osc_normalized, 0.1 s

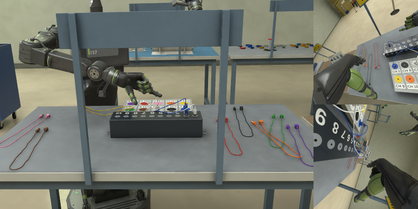R 642 36 179, 86 27 -44, -28 96 3, 69, tips 16 -10 124, 15 105 124, 7 43 74, -10 40 66, -21 39 59. L 406 384 345, 0 0 -100, -100 0 0, 96, tips 15 12 123, 21 -106 124, 4 -106 125, -13 -107 122, -28 -104 102. Base. Camera 1731 -366 530, -88 36 -31, 38 92 -2

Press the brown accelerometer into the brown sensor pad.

[0.000, 0.000, 0.000, 0.000, 0.000, 0.000, -0.47, 0.000, 0.000, 0.000, 0.000, 0.000, 0.000, 0.000, 0.000, 0.000, 0.000, 0.000, 0.000, 0.000, 0.000, 0.000, 0.000, 0.000, 0.000, 0.000, 0.000, 0.000, -1.00, 0.000, 0.000, 0.000, 0.000, 0.000, 0.000, 0.000, 0.000, 0.000, 0.000, 0.000, 0.000, 0.000, 0.000, 0.000, 0.000, 0.000, 0.000]
